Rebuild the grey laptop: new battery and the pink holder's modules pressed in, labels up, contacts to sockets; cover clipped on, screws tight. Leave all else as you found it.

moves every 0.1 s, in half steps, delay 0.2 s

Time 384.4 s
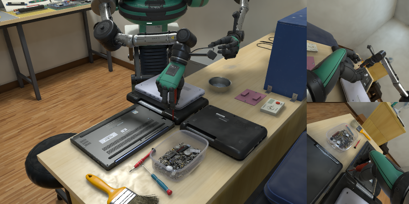C531 R514622448501600508436506423009t516533624i524557625m506557625r490543556l478542551e456580509 L558594509410500456456500590042t515482624i523425626m506425625r490460566l479461560e615562624

R499506502502514501500
hold
hold
hold
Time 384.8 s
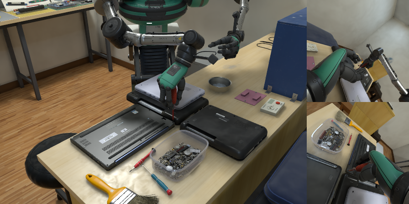C531 R514623448502600507421506439009t515533624i524557625m506557625r490543556l478542551e464578510 L558594509410500456456500590042t515482624i523425626m506425625r490460566l479461560e615562624

hold
hold
R500496500
R500488500502492501500e486488489
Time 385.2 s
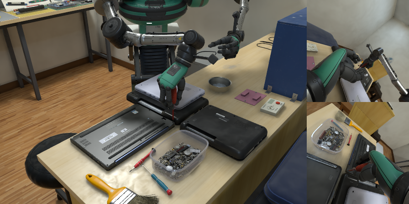C531 R514623448502600507421506439009t515533624i524557625m506557625r490543556l478542551e465578510 L558594509410500456456500590042t515482624i523425626m506425625r490460566l479461560e615562624

R500488500500456500500e448494481
R500494500500416500500e413508484
R499498502500394500500
R499500504500390500500
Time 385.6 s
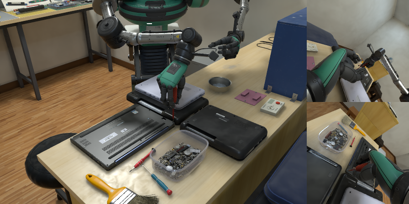C531 R514621448500600507435506424009t516533624i524558625m506557625r490543556l478542551e460577508 L558595508410500456456500590042t515482624i523425626m506425625r490460566l479461560e615562624

R500498503501390498500
R502500501501388498500
R500498500501388498500
R499498502500390497500
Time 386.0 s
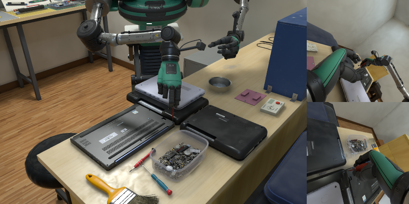C531 R514621448494600506509507401009t516533624i524558625m506557625r490543556l478542551e440579508 L558594508410500456456500590042t515482624i523425626m506425625r490460566l479461560e615562624

R500496500500390497500
R500498500500390497500
R500496497500390497500
R500498497500390497500
